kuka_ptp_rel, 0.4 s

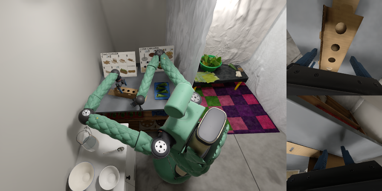R joints 108 28 -108 139 -118 90 -59, 565 -19 858, 57 -9 -81, 14 99 -1, 42. L joints 106 21 -100 93 118 -84 -89, 740 -70 931, -22 -9 -97, 38 -93 0, 104. Torso joints 490. Base. Camera -64 474 1952, 44 -45 -78, -78 -62 -8

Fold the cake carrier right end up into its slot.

R: PTP_REL {A1 -0.10, A2 -0.10, A3 0.00, A4 0.08, A5 -0.35, A6 0.11, A7 0.59}
L: PTP_REL {A1 -1.90, A2 0.05, A3 -1.23, A4 0.94, A5 -1.94, A6 2.18, A7 0.29}
SET_torso({t1 0.9})
